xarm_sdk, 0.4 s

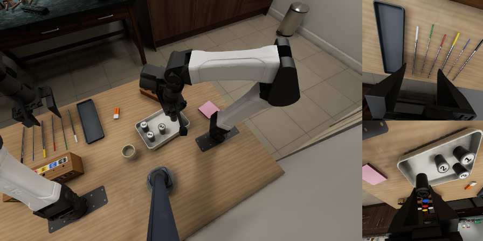R 194 -153 111, 34 -1 -94, 3 100 0, 32. L 397 293 110, 5 -1 -100, 0 100 -1, 75. Camera -102 -31 627, 43 -23 -87, -47 -88 0
right.set_servo_cartesian([193.8, -153.0, 111.4, -179.7, 20.2, 178.5])
right.set_gripper_position(358)
left.set_servo_cartesian([397.1, 293.2, 110.1, -179.4, 2.7, -179.9])
left.set_gripper_position(850)

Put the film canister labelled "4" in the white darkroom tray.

right.set_servo_cartesian([195.6, -151.1, 97.8, -180.6, 21.1, 177.6])
right.set_gripper_position(329)
left.set_servo_cartesian([397.1, 293.0, 110.1, -179.4, 2.7, -179.9])
